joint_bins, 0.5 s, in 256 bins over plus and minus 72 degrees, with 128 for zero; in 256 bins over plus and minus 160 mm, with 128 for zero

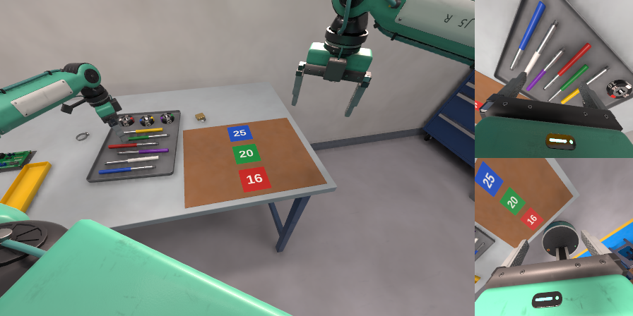R joints 109 16 -89 86 -72 98 -109, 578 4 325, 0 0 -100, 0 -100 0, 110. L joints 55 84 -56 83 95 -87 -35, 500 649 105, 2 -15 -99, 55 83 -11, 110. Torso joints 614. Camera 129 33 582, 63 25 -74, 37 -93 0

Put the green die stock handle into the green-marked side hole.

128 128 128 128 128 128 128 255 158 119 91 115 123 135 97 255 128
